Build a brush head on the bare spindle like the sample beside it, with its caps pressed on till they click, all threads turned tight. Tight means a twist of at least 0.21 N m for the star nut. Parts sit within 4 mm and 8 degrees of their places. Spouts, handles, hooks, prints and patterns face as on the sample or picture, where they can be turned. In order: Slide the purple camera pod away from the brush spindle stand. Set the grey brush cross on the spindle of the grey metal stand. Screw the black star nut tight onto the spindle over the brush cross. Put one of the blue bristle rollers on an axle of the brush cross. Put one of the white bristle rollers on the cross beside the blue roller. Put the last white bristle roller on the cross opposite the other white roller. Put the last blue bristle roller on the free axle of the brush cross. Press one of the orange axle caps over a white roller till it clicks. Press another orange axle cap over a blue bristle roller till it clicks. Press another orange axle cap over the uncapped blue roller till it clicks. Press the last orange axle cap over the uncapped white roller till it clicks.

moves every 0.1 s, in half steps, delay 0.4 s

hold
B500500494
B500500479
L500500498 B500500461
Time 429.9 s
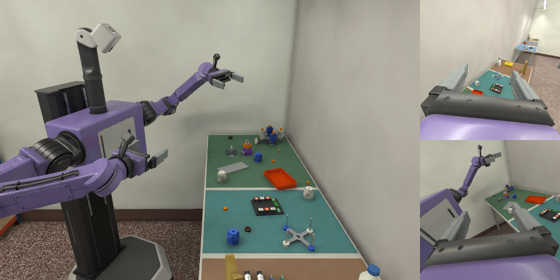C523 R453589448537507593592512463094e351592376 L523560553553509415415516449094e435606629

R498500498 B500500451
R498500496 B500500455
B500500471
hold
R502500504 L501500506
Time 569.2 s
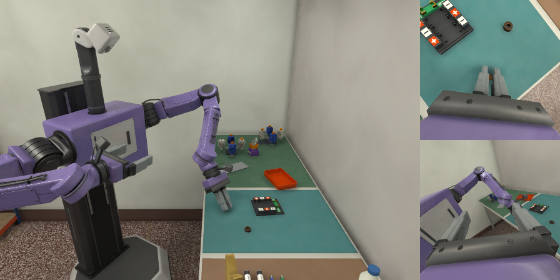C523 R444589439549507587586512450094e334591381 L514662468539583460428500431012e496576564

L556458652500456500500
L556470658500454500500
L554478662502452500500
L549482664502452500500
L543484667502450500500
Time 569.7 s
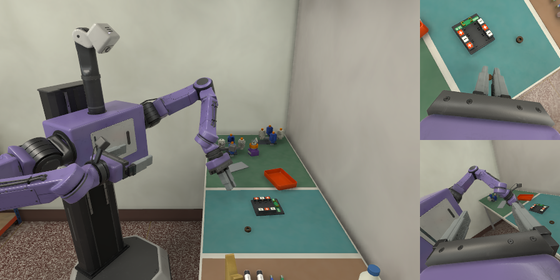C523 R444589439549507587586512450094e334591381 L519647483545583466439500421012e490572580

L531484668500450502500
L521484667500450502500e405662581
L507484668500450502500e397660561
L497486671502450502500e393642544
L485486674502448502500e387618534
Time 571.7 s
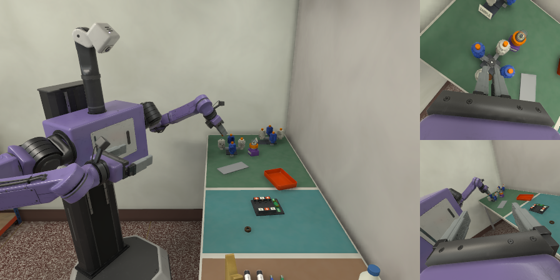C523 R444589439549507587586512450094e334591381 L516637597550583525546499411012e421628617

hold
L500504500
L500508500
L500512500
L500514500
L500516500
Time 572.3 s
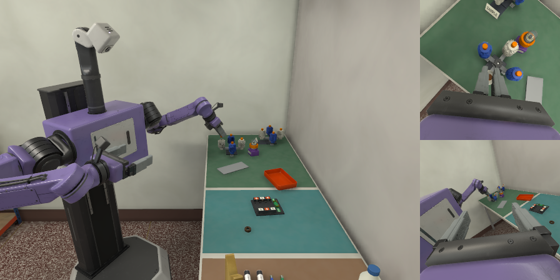C523 R444589439549507587586512450094e334591381 L515640600549583527548500412012e418629616

L500516500
L500518500
L500516500
L500516500e494494503
L500518500e492488505
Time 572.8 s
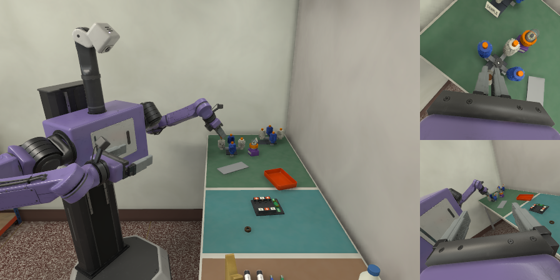C523 R444589439549507587586512450094e334591381 L515642600549583527548500413012e417630615

L500524500e491484507
L500528500e490486505
L500534500e490486505
L500538500e490486505
L502542500e492486505
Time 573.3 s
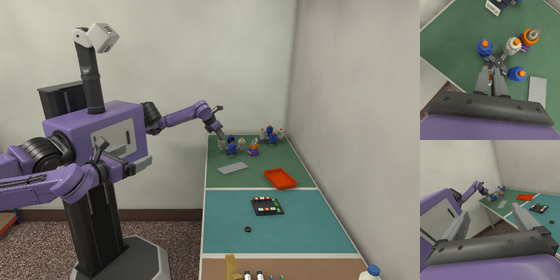C523 R443589438549507587586512450094e334591381 L515644600550582528548500412012e416630615

L504506504500500502500e502502500
L504506504498500502500e504508496
hold
hold
hold
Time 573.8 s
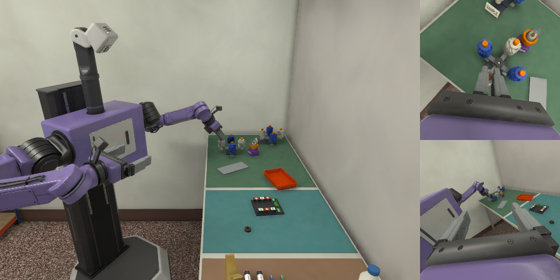C523 R443589438549507587586512450094e334591381 L515644599552580529548500412012e414627616

hold
L504500502
L504496502
hold
hold
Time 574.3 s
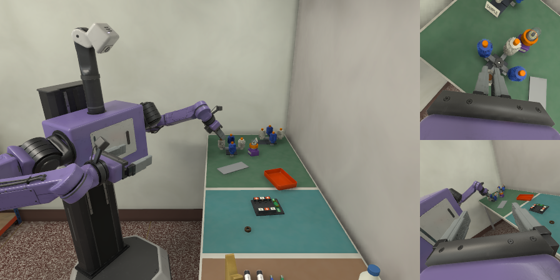C523 R443589438549507587586512450094e334591381 L515644600551581528548500412012e414628616

hold
hold
L504498502502500498513
L504500502
hold
hold
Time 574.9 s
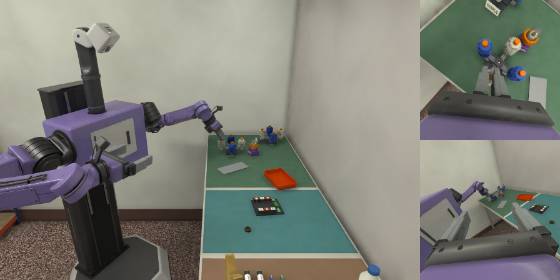C523 R444589439549507587586512450094e334591381 L515644600551582528548500412012e415627616

hold
hold
hold
hold
L500484500
L500462504
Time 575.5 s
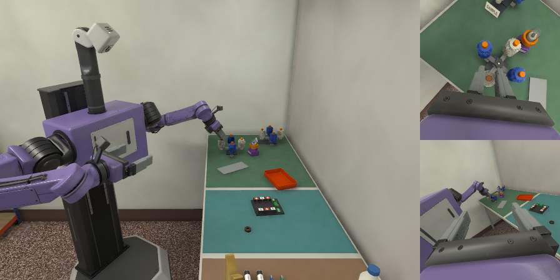C523 R444589439549507587586512450094e334591381 L515644600551581528548500412025e415627616

L505430514
L513406531500500500540
L525404556500500500540
L535414577500500500540
L540436585500500500528
L537454581
L530470564
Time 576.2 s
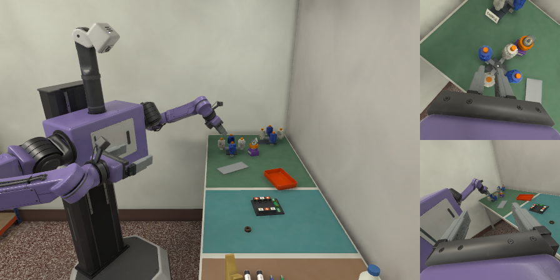C523 R444589439549507587586512450094e334591381 L516636601551581528548500412037e418625618

L520482546
L512490527
hold
hold
hold
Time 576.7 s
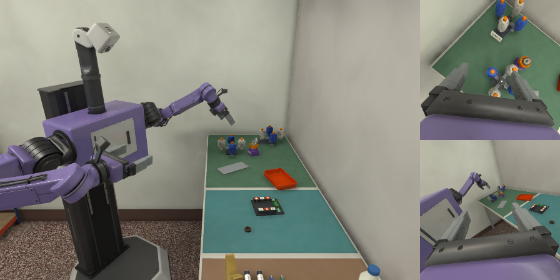C523 R444589439549507587586512450094e334591381 L522624615551581528548500412093e424620620

hold
hold
hold
hold
hold
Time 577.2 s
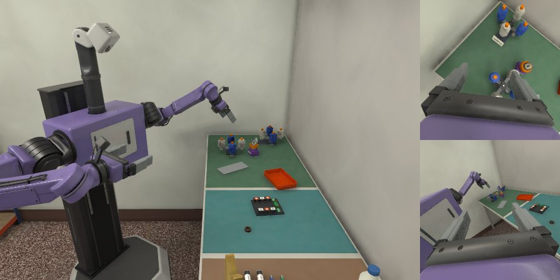C523 R444589439549507587586512450094e334591381 L524623619551581528548500412093e425620621

hold
hold
hold
hold
hold
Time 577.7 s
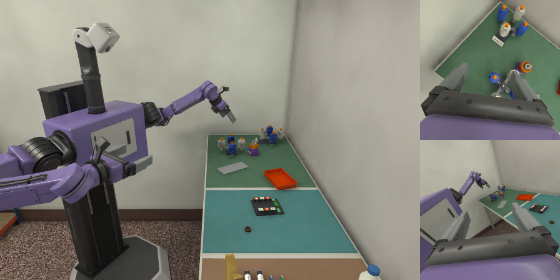C523 R444589439549507587586512450094e334591381 L524623619551581528548500412093e425620621

done
